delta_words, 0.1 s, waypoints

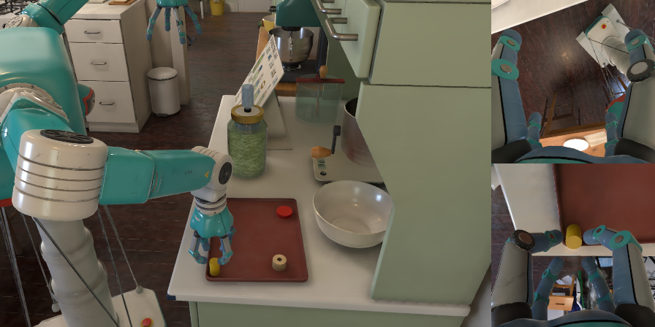R -65 608 596, 0 100 0, 66 0 -75, 35, tips 0 -24 123, 24 0 123, 0 24 123, -24 0 123. L -199 299 1140, 0 100 0, 43 0 -90, 126, tips 0 73 123, 73 0 123, 0 -73 123, -73 0 123. Base. Camera 1530, 0 54 84, 100 0 0

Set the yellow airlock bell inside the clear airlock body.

R right 1 down 12 near 1 cw 1 tipright 1 close 4t500502499i497500499m500496499r504500499 L right 1 B500500500
